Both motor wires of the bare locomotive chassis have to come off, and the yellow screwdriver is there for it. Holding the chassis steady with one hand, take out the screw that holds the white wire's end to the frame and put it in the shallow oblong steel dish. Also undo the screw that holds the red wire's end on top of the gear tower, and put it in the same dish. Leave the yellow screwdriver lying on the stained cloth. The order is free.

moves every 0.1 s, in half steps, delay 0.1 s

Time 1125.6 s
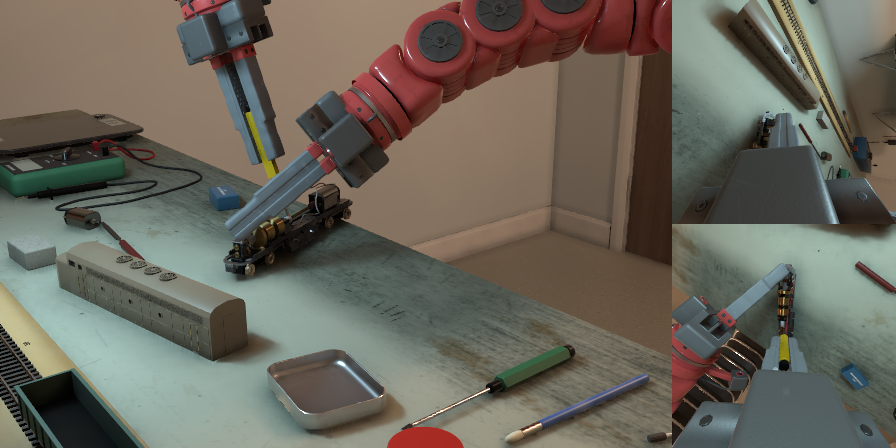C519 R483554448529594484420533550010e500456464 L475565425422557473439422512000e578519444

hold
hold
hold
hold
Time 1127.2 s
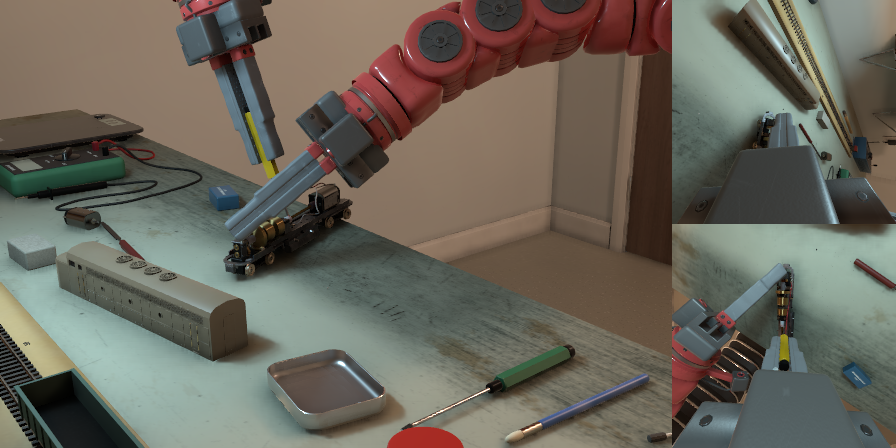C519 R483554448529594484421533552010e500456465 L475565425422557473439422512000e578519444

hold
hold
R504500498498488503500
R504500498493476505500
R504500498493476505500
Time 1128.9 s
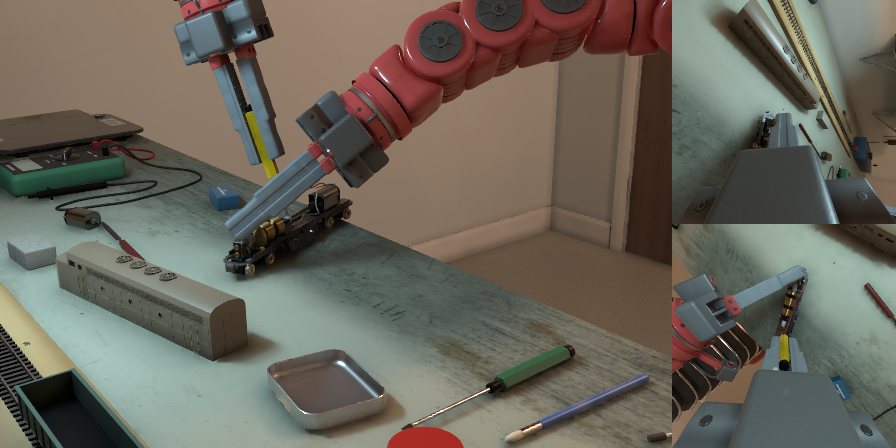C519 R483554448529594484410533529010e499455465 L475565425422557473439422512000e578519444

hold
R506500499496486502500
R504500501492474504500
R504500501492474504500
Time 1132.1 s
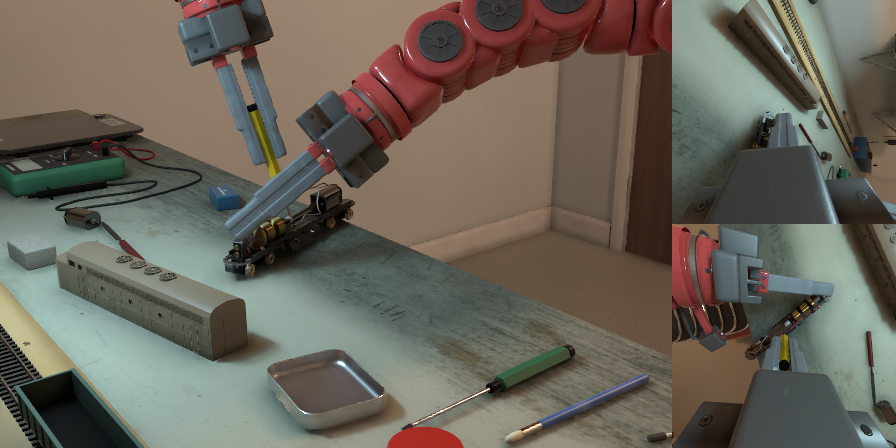C519 R483554448529594484407525474010e497453467 L475565425422557473439422512000e578519444

hold
R501500498500500500500
hold
R501500498499494502500
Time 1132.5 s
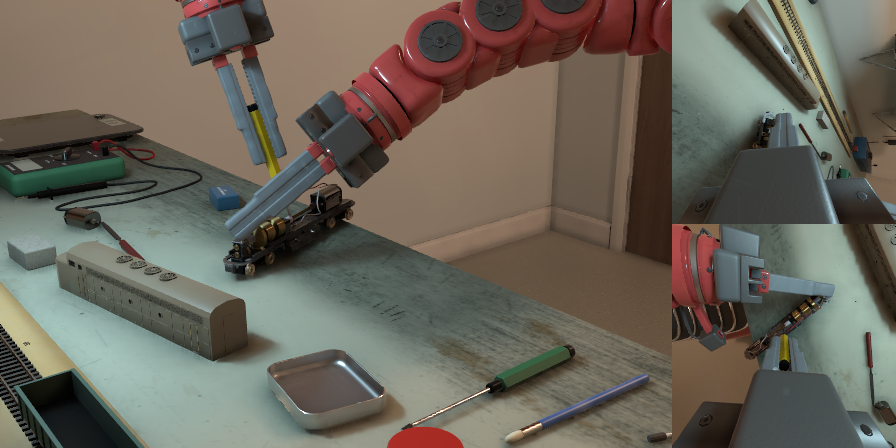C519 R483554448529594484407525474010e497453467 L475565425422557473439422512000e578519444

R501498498493480505500
R500498497491474505500
R500498497492478504500
hold
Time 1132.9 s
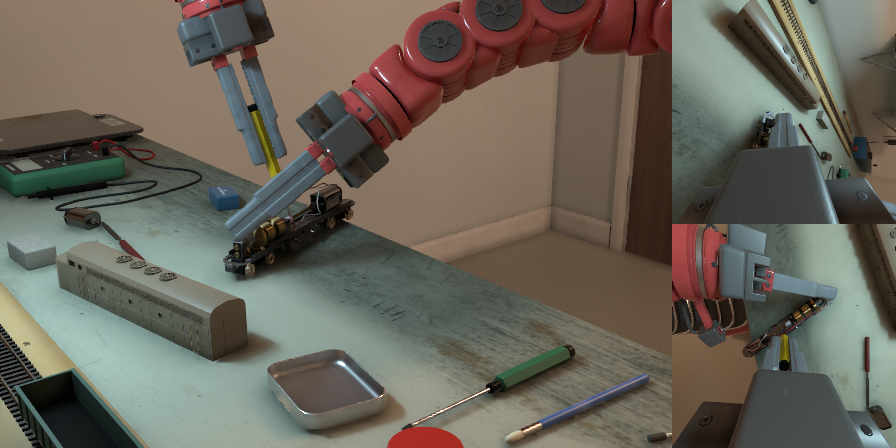C519 R483554448530594484409523466010e496453467 L475565425422557473439422512000e578519444

hold
hold
hold
hold
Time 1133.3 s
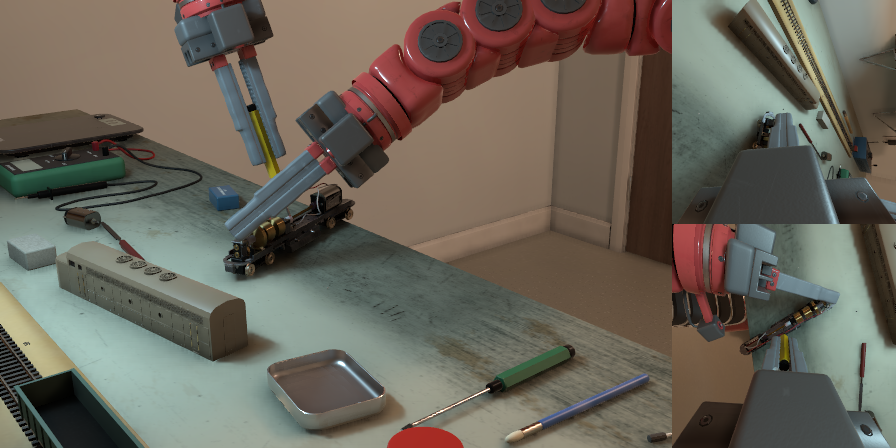C519 R483554448530594484411522461010e496453467 L475565425422557473439422512000e578519444

R503500500
hold
R503498500
R503496500
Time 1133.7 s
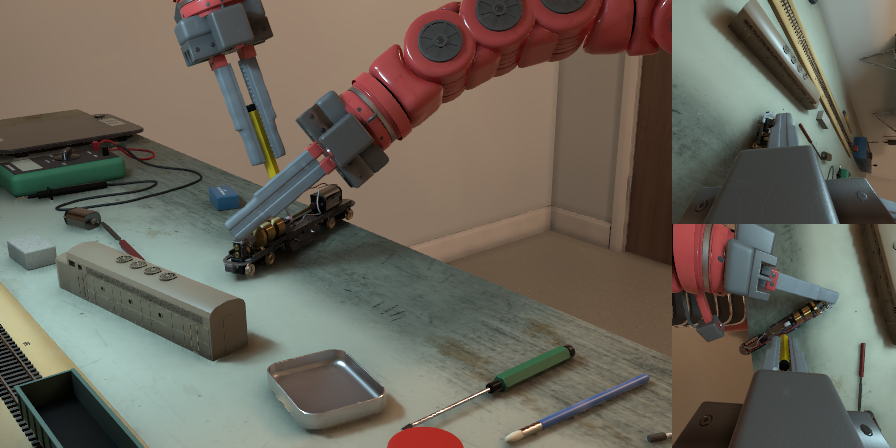C519 R483554448530594484411522461010e496453467 L475565425422557473439422512000e578519444

R500494500
R498490503
hold
hold
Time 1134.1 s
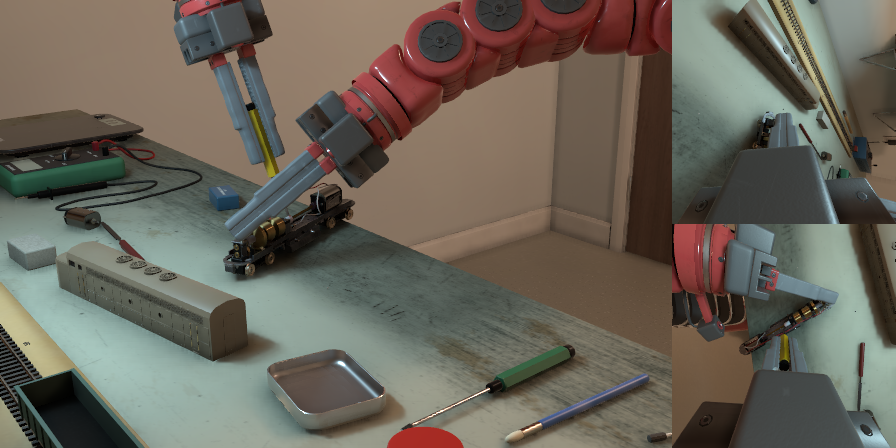C519 R483554448530594484411522461010e496453467 L475565425422557473439422512000e578519444

hold
hold
R501498498503510500500
R501498498507522498500
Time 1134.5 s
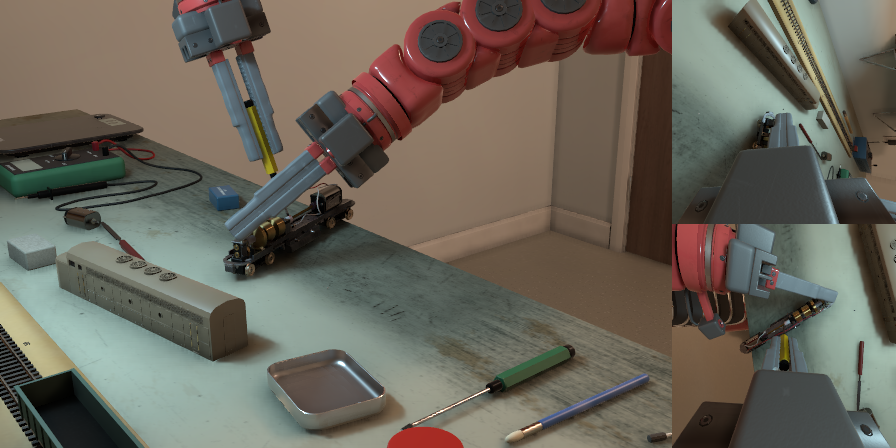C519 R482554449530594484410522462010e496453467 L475565425422557473439422512000e578519444

R501496498511530496500
R503496500511532496500
R503496500511534496500
R500498500509532495500
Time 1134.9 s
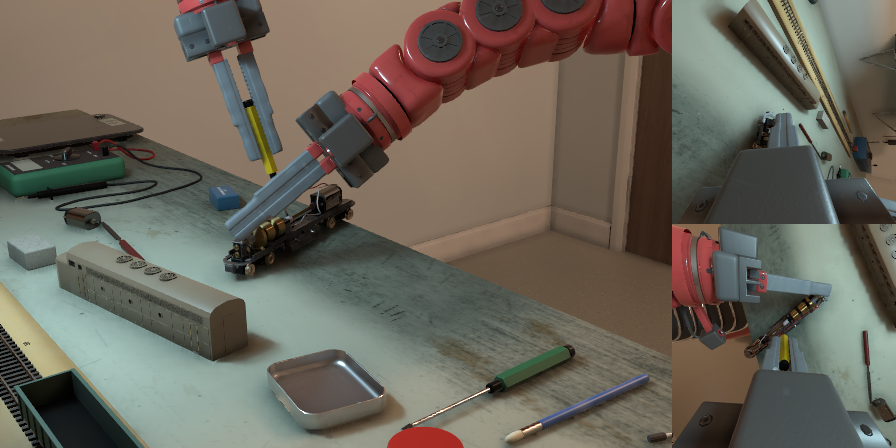C519 R482553448529594484406525477010e496453467 L475565425422557473439422512000e578519444

R501498498508522496500
R501498498504512498500
hold
hold
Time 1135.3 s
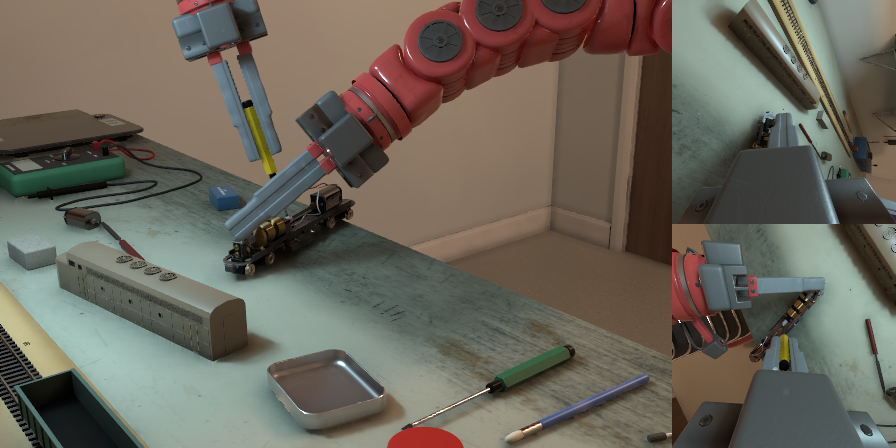C519 R482553448529594484405528489010e497453466 L475565425422557473439422512000e579519444

hold
hold
R504498501499494502500
R506498499496486502500
R506498499495482503500
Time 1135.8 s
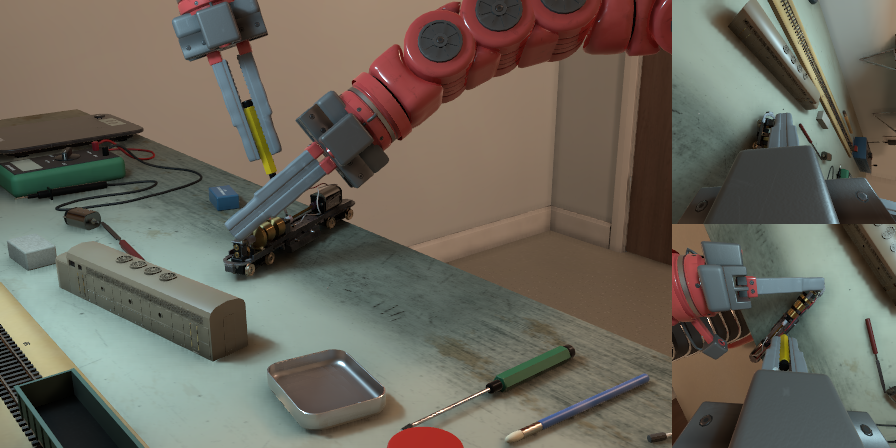C519 R482553448529594484405528488010e497453466 L475565425422557473439422512000e578519444

R506500499493480502500
R504500498495480503500
R506500499495482503500
R504500498495484503500
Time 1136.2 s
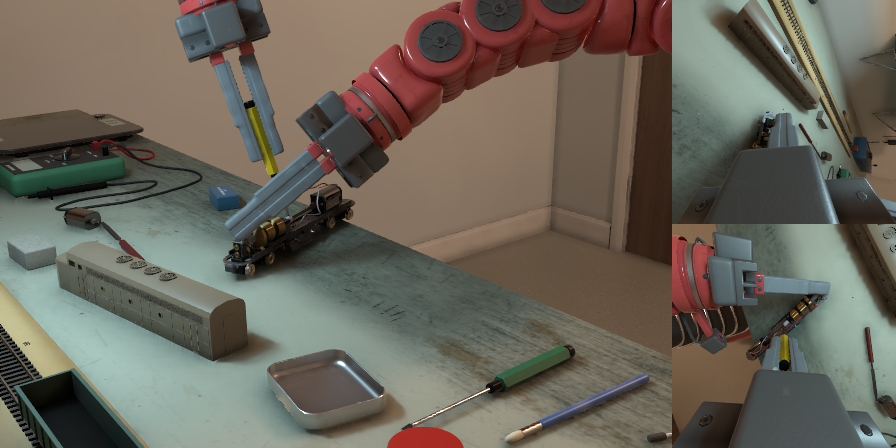C519 R483554448530594484406526478010e497453466 L475565425422557473439422512000e579519444

R504500501496488502500
R504500501497492500500
hold
hold
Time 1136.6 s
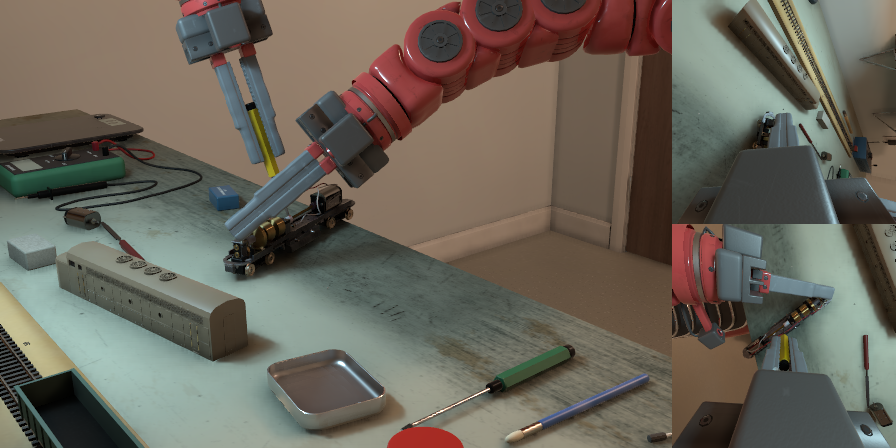C519 R483554448529594484408524470010e496453467 L475565425422557473439422512000e578519444

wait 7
R503498500
hold
hold
R503498500
hold
hold
